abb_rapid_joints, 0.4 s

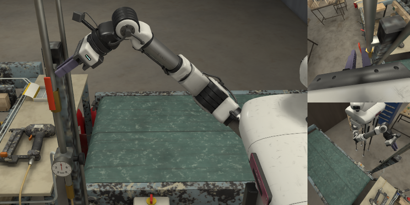R joints -45 115 -51 59 -105 84 17, 371 667 672, 0 81 -58, 100 1 1, 17. Torso joints 633. Camera -546 418 1117, 86 0 -52, -1 -100 -1
MoveAbsJ [-44.7,114.8,-50.7,59.2,-104.8,83.9,17.1], vmax, fine, tool0;
g_MoveTo 16.7;
Set_torso [632.9];

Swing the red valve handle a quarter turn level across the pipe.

MoveAbsJ [-47.3,114.1,-52.8,55.6,-105.8,81.4,15.5], vmax, fine, tool0;
